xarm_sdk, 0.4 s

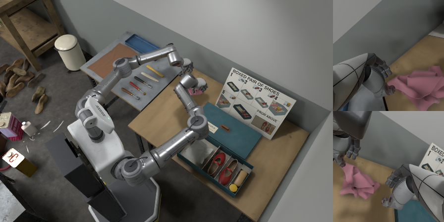R 775 62 109, 0 10 -100, 99 -13 -1, 38, tips 14 24 134, 25 78 135, 7 78 135, -11 78 132. L 833 229 92, 0 0 -100, -100 -10 0, 32, tips 15 -27 134, 25 -75 135, 6 -74 135, -12 -75 131. Base. Camera -7 -678 1493, 31 45 -84, 78 -63 -4
right.set_servo_cartesian([775.3, 61.8, 108.8, -179.2, -5.6, 82.7])
right.set_gripper_position(310)
right.move_thumb(14.2, 24.0, 134.0)
right.move_index(24.7, 78.0, 135.2)
right.move_middle(6.6, 77.9, 135.3)
right.move_ring(-11.2, 78.1, 131.5)
left.set_servo_cartesian([833.3, 229.4, 91.8, -179.9, -0.3, -84.3])
left.set_gripper_position(260)
left.move_thumb(14.7, -26.8, 133.9)
left.move_index(24.6, -75.0, 135.2)
left.move_middle(6.1, -74.3, 135.0)
left.move_ring(-11.5, -75.2, 131.5)
base.move(0.0, 0.0, 0.0)

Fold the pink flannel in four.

right.set_servo_cartesian([794.8, 98.9, 105.1, -180.0, -5.9, 71.9])
right.move_thumb(14.1, 24.1, 134.0)
right.move_index(24.9, 78.7, 135.3)
right.move_middle(6.5, 78.3, 135.2)
right.move_ring(-11.2, 77.7, 131.4)
left.set_servo_cartesian([869.4, 276.7, 86.4, -179.8, 0.2, -78.4])
left.move_thumb(14.5, -26.5, 133.7)
left.move_index(24.9, -74.9, 135.4)
left.move_middle(6.0, -74.6, 135.2)
left.move_ring(-11.5, -75.4, 131.6)
